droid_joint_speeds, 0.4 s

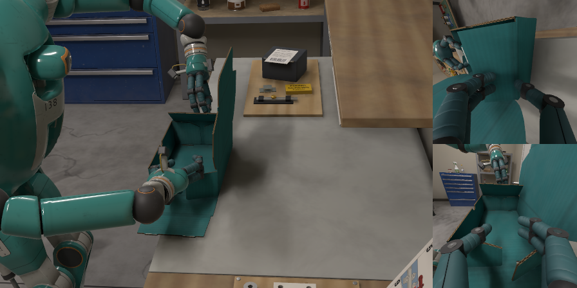R joints 35 51 -30 84 137 -57 -7, 483 -136 879, 13 97 -18, 99 -12 10, 44, tips 0 -31 146, 12 30 146, -12 30 147. L joints 71 62 -61 103 97 -48 -50, 504 86 909, 17 -63 -76, 19 78 -60, 30, tips 0 24 145, 12 -23 147, -12 -23 146. Torso joints 465. Base. Camera 742 -1320 1602, -13 86 -49, 99 12 -6

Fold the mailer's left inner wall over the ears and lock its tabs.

[0.00, 0.00, 0.00, -0.01, 0.00, 0.00, 0.00, 0.62, 0.000, 0.000, 0.000, 0.000, 0.000, 0.000, 0.000, 0.000, 0.000, 0.21, -0.08, -0.32, 0.27, -1.06, -0.08, 0.86, 0.71, 0.000, 0.008, 0.000, 0.000, -0.011, 0.001, 0.000, -0.007, 0.000, 0.001, 0.000, 0.000, 0.000]
